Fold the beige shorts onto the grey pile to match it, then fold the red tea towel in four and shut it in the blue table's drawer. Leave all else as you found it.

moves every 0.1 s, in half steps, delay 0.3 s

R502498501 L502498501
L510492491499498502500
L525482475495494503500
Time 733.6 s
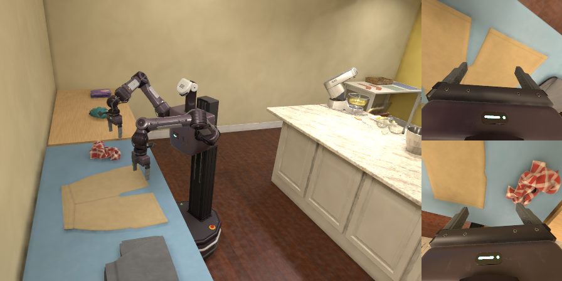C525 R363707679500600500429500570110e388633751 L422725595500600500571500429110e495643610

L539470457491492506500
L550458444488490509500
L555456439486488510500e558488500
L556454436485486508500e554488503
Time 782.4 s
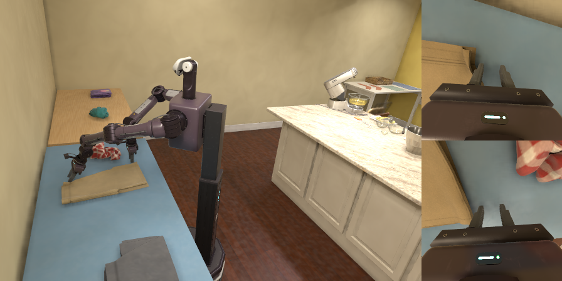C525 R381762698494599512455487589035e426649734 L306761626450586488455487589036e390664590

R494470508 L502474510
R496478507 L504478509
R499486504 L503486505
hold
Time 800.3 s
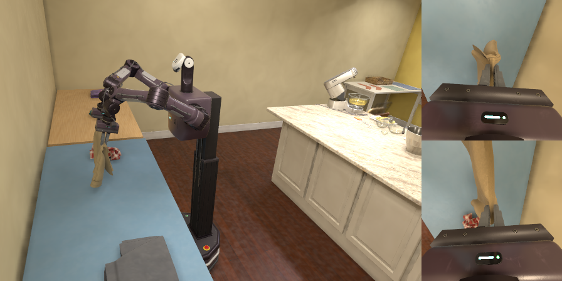C525 R348688648477597489413475458008e381609727 L370688604478597488413475457008e449607575

hold
hold
hold
hold
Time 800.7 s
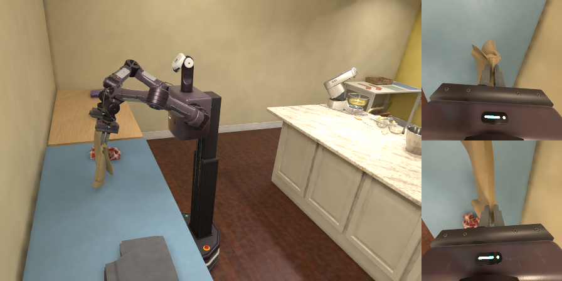C525 R348688648477597489413475458008e381609727 L370688604478597489413475457008e449607575

hold
hold
hold
hold
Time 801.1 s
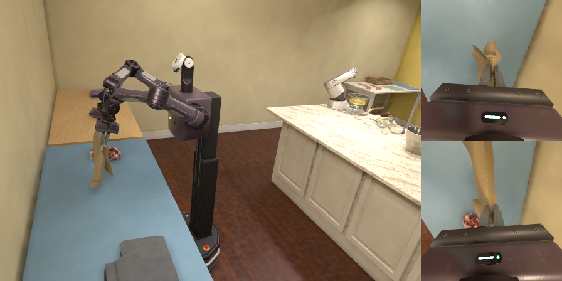C525 R348688648477597489413475458008e381609727 L370688604478597489413475457008e449607575

hold
hold
hold
hold
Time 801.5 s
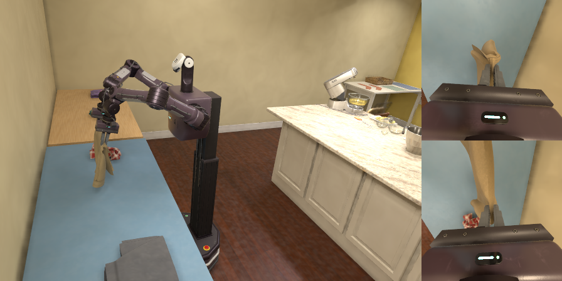C525 R348688648477597489413475458008e381609727 L370688604478597489413475457008e449607575

hold
hold
hold
hold
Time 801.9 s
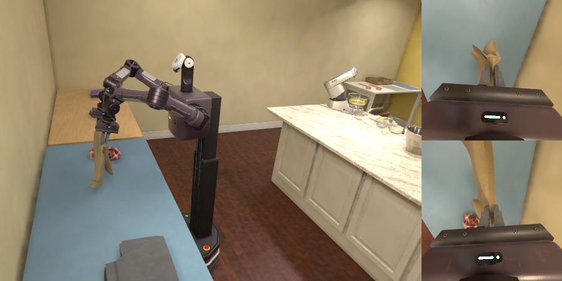C525 R348688648477597489413475458008e381609727 L370688604478597489413475457008e449607575

hold
hold
hold
hold
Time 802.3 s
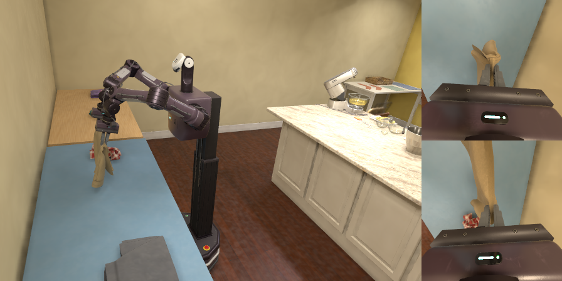C525 R348688648477597489413475458008e381609727 L370688604478597489413475457008e449607575

hold
B500503500
B500507499
B499513499
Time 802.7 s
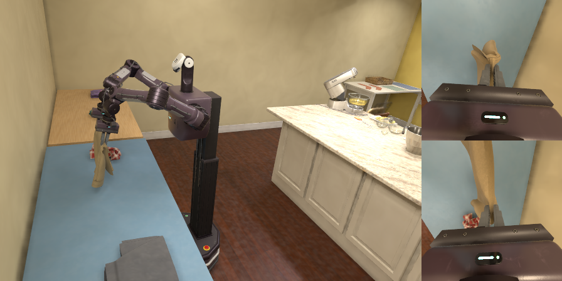C525 R348688648477597489413475458008e381609727 L370688604478597489413475457008e449607575

B498520499
B498526499
B498531498
B498537498
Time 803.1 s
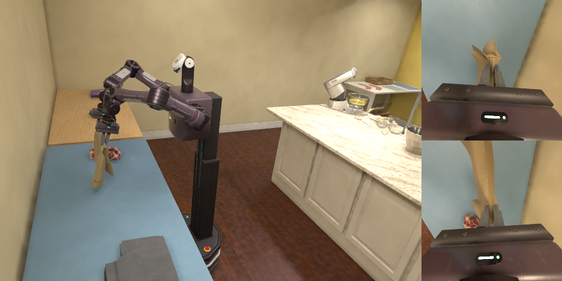C525 R350688645477597489413475458008e382609725 L371688601478597488413475457008e450607572

B497542498
B497546498
B497549497
B497554497
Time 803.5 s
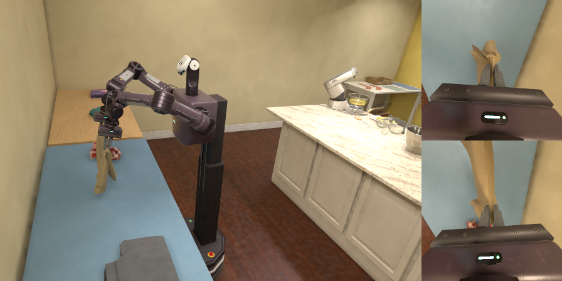C525 R358688633477597489413475458008e390609713 L379688588477597489413475458008e457607561

B496558497
B496560496
B496562496
B496565497
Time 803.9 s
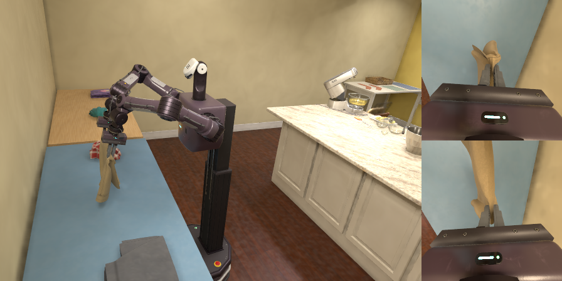C525 R369688614477597489412475459008e401609695 L390688570477597489413475458008e467607542

B496566497
B496566496
B496567496
B496567496
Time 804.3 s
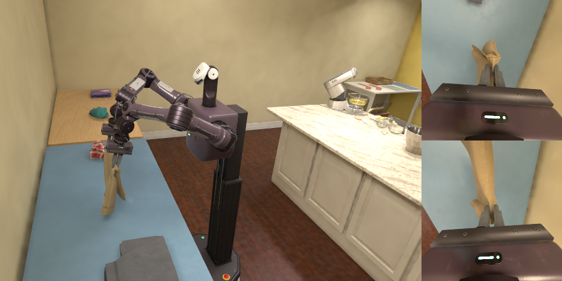C525 R383688590477597489412475460008e416609672 L403688546477597489412475459008e480607518

B496566496
B495565497
B495563497
B496560496
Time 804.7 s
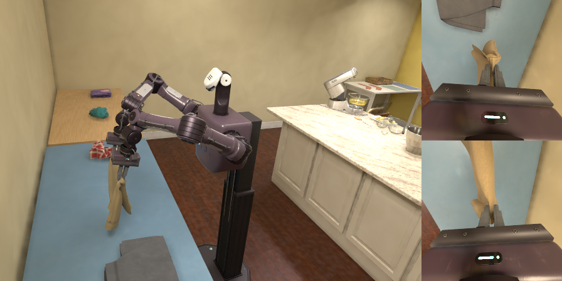C525 R397688565477597490411475461008e431609646 L417688521477597489412475460008e493607492

B497557496
B497554497
B497550498
B497546498
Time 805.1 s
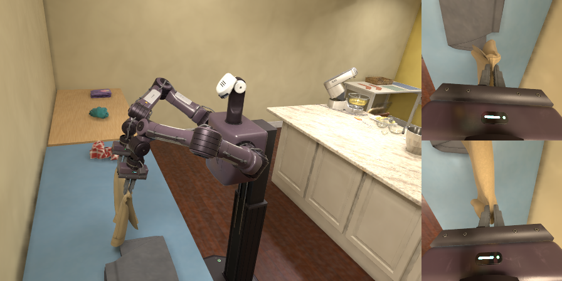C525 R410688542477597490411475462008e445609622 L430688497477597490411475461008e505607467

B497541498
B498536497
B498531498
B498525499
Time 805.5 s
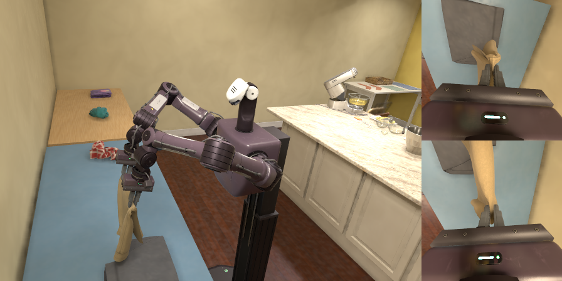C525 R420688523477597490411475463008e456609603 L439688478477597490411475462008e515607447

B499519499
B499514499
B499508499
hold
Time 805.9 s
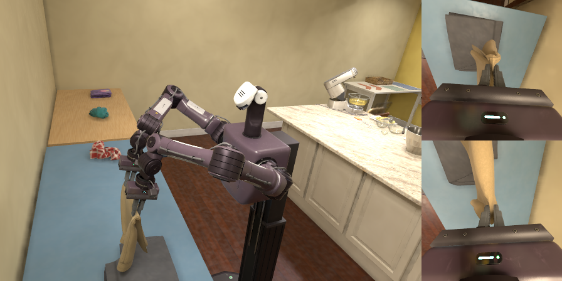C525 R426688512476597491411475463008e463609591 L445688467477597490411475462008e521607435

hold
hold
hold
hold
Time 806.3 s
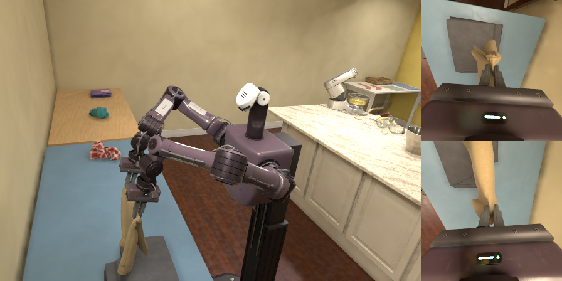C525 R427688510476597491411475463008e465609588 L446688465477597490411475463008e523607431

hold
hold
hold
hold
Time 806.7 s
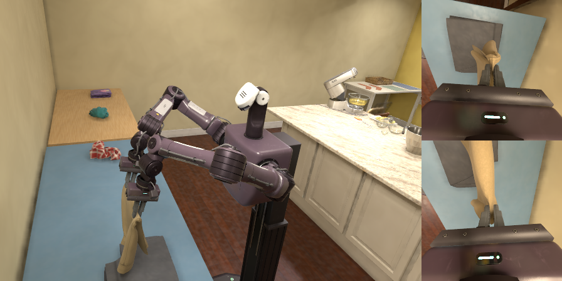C525 R427688511477597490410475463008e465609588 L446688466477597490411475463008e522607432

hold
hold
hold
hold
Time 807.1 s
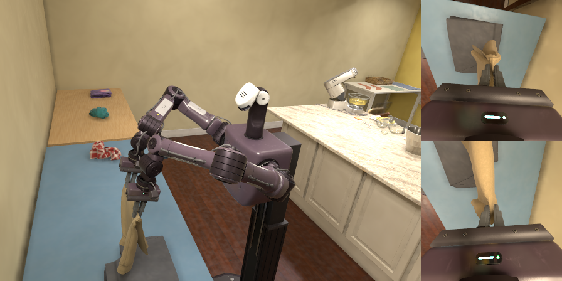C525 R427688511477597490410475463008e465609588 L446688466477597490411475463008e522607431

hold
hold
hold
hold
